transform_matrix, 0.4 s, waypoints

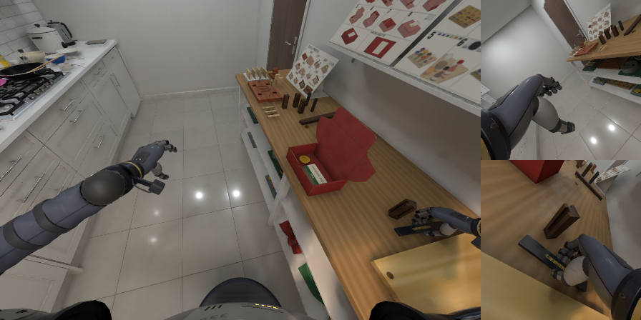R 352 -673 855, 0 0 -100, 97 24 0, 21, tips 17 27 124, 22 64 125, 4 63 125, -13 62 121, -28 60 109. L 498 245 1048, 46 -8 -88, -87 16 -47, 81, tips 15 1 124, 21 -95 125, 4 -94 125, -12 -95 122, -27 -96 107. Base. Head 0 48. Camera 129 0 1472, 67 0 -74, 0 -100 0
right matrix: -0.236 0.972 0.000 0.352 0.972 0.236 0.002 -0.673 0.002 0.000 -1.000 0.855; gripper: 0.021; thumb: 0.017 0.027 0.124; index: 0.022 0.064 0.125; middle: 0.004 0.063 0.125; ring: -0.013 0.062 0.121; little: -0.028 0.060 0.109
left matrix: -0.175 -0.869 0.462 0.498 -0.985 0.155 -0.081 0.245 -0.001 -0.469 -0.883 1.048; gripper: 0.081; thumb: 0.015 0.001 0.124; index: 0.021 -0.095 0.125; middle: 0.004 -0.094 0.125; ring: -0.012 -0.095 0.122; little: -0.027 -0.096 0.107
base: 0.000 0.000 0.000
head: 0.002 0.836

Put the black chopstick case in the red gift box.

right matrix: -0.236 0.972 0.000 0.352 0.972 0.236 0.001 -0.673 0.001 0.000 -1.000 0.866; gripper: 0.007; thumb: 0.017 0.059 0.111; index: 0.021 0.045 0.118; middle: 0.004 0.054 0.122; ring: -0.012 0.058 0.120
left thumb: 0.015 0.002 0.124; middle: 0.004 -0.095 0.125; ring: -0.012 -0.094 0.122; little: -0.027 -0.095 0.107
head: 0.004 0.836
